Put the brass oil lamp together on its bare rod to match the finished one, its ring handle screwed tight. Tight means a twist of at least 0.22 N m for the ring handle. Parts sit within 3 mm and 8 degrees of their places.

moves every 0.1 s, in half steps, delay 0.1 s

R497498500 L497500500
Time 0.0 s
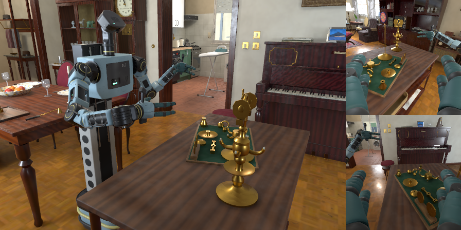C519 R487577508558507581581501442112t519434631i519566631m481566631r481434631e398589511 L519564663511507401401490488112t519566631i519434631m481434631r481566631e455610709

R499496502 L497496500
R499488502e502488501 L499488502e500488500
R499474502e502474501 L499474502e502474501
R497460500e502460501 L499460502e500460500
R497446500e501448498 L497446500e502450501
R497434500e501442498 L497434500e508442503
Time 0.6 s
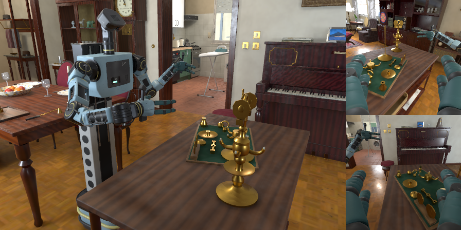C519 R487574508558507581581501442112t519434631i519566631m481566631r481434631e398586511 L519561663511507401401490488112t519566631i519434631m481434631r481566631e455607709

R497434500e501440498 L497434500e506440502
R499434502e503440500 L499434502e504440501
R499438502e503440500 L499438502e502440501
R499438502e503440500 L497438500e502440501
R497442500e502442501 L497442500e500442500
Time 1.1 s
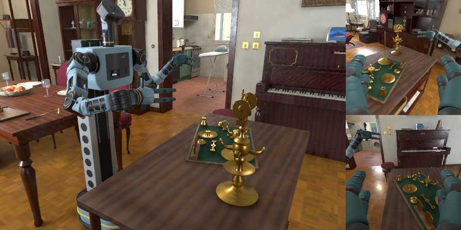C519 R487562508558507581581501442112t519434631i519566631m481566631r481434631e398575511 L519548663511507401401490488112t519566631i519434631m481434631r481566631e456596710

R497442500e502442501 L497442500e500442500
R497442500e502442501 L497442500e500442500
R497440500e502442501 L499440502e500442500
R497440500e502440501 L499440502e501442498
R497440500e500440500 L499440502e501440498
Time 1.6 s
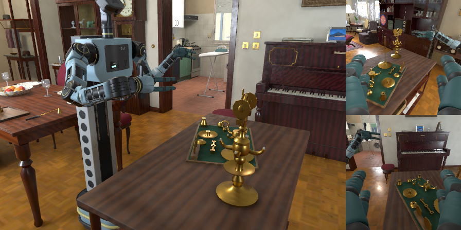C519 R487551508558507581581501442112t519434631i519566631m481566631r481434631e398564511 L519537663511507401401490488112t519566631i519434631m481434631r481566631e456584710

R499440502e500440500 L497440500e500440500
R499440502e500440500 L497440500e500442500
R498442503e502442501 L497442500e500442500
R496440502e502442501 L497442500e500442500
R497442500e502442501 L497444500e498442499
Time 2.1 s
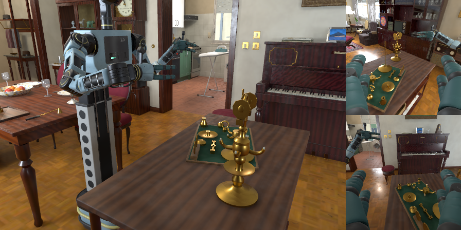C519 R487539508558507581581501442112t519434631i519566631m481566631r481434631e398552511 L519526663511507401401490488112t519566631i519434631m481434631r481566631e456573710

R497450500e502444501 L497450500e495444496
R497462500e502452501 L497462500e494454495
L499476502
hold
R499494502
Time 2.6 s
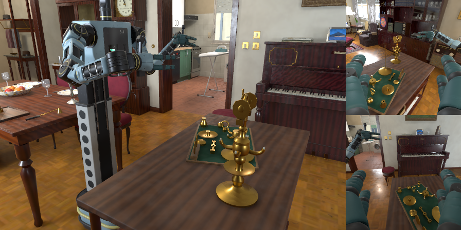C519 R487531508558507581581501442112t519434631i519566631m481566631r481434631e398543511 L519517663511507401401490488112t519566631i519434631m481434631r481566631e455563709

hold
hold
L496498502
hold
hold
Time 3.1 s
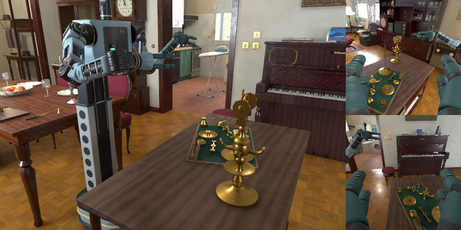C519 R487530508558507581581501442112t519434631i519566631m481566631r481434631e398542511 L519516663511507401401490488112t519566631i519434631m481434631r481566631e455563709

B502500495
B505499485
B509499473
B513498462
B517498451
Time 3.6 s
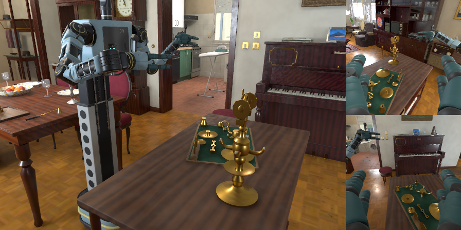C519 R482530502562507578578500438112t519434631i519566631m481566631r481434631e395542510 L522516655506507400401490494112t519566631i519434631m481434631r481566631e460563706

B520497442
B522497434
B524496428
B526496424
L496498499 B527495421
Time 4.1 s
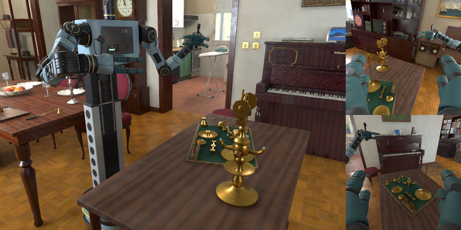C519 R460530478579507561562501421112t519434631i519566631m481566631r481434631e377542507 L534517617482507402402490517112t519566631i519434631m481434631r481566631e484563683

B528495419
B527496420
B526496423
B524496428
B523496434
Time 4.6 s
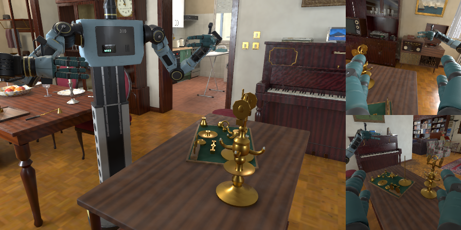C519 R424530456593507536536501407112t519434631i519566631m481566631r481434631e353542508 L535517568455507411411490544112t519566631i519434631m481434631r481566631e506563646

B520497441
B517498450
B513498461
B510499472
B506499484
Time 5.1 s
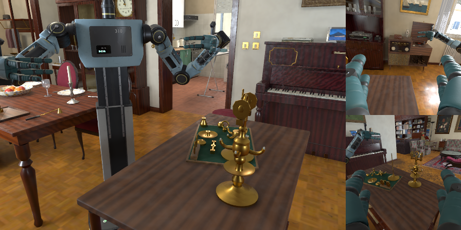C519 R399530448598507518518501402112t519434631i519566631m481566631r481434631e337542513 L528517537439507421421490560112t519566631i519434631m481434631r481566631e515563617

hold
hold
hold
hold
hold
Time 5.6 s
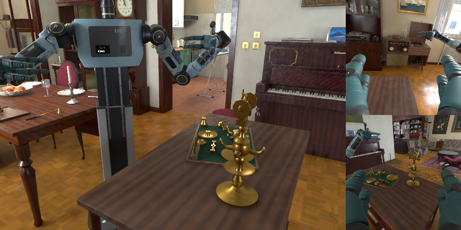C519 R396530448598507517517500401112t519434631i519566631m481566631r481434631e335542514 L528516535438507422422490562112t519566631i519434631m481434631r481566631e516563612

hold
L496498502499500502500
L492492504498502506500
L486484505495506516500e496502505
L479472504491510528500e494502508
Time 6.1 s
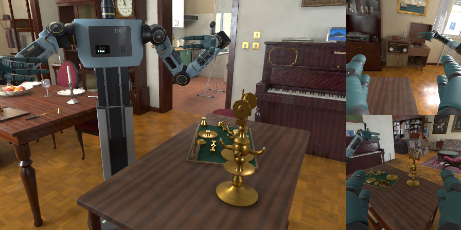C519 R396530448598507517517501401112t519434631i519566631m481566631r481434631e335542514 L527516535437506422422489562112t519566631i519434631m481434631r481566631e515563612

L471460505487516540500e490502513
L467446510483520555500e483504515
L471434515484524571500e478506519
L480424523483528588500e473508522
L497418528484532603500e471508525
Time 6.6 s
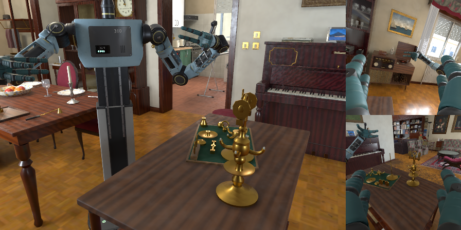C519 R396530448598507517517501401112t519434631i519566631m481566631r481434631e335542514 L522506536432478431436472572112t519566631i519434631m481434631r481566631e513563615

L522418530487538619500e465508529
L554426531491542634500e461506531
L589446528496548650500e456506534
L621478520500554664500e451504538
L648522505505560678500e448504541
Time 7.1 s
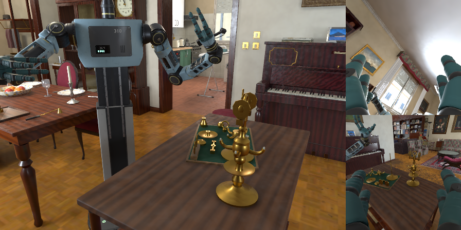C519 R396530448598507517517501401112t519434631i519566631m481566631r481434631e335542513 L530491542458425449495446584112t519566631i519434631m481434631r481566631e507564621

L661576485510568687500e444500543
L655638465513576697500e443496545
L627698446514582705500e439492547
L581750434512588711500e437488550
L533780440511590715500e433484552
